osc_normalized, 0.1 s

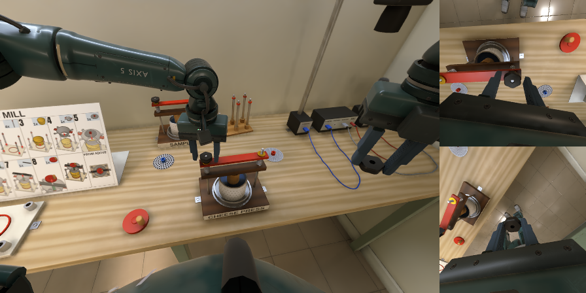R 333 -235 332, 0 0 -100, -42 -91 0, 34. L 438 73 213, 0 0 -100, 2 100 0, 47. Base. Head 5 42. Camera 113 7 545, 74 6 -67, 9 -100 0

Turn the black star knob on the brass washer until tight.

[0.000, 0.000, 0.000, 0.000, 0.000, 0.000, 0.46, 0.000, 0.000, 0.000, 0.000, -0.001, 0.307, 0.15, 0.000, 0.000, 0.000, 0.000, 0.000]
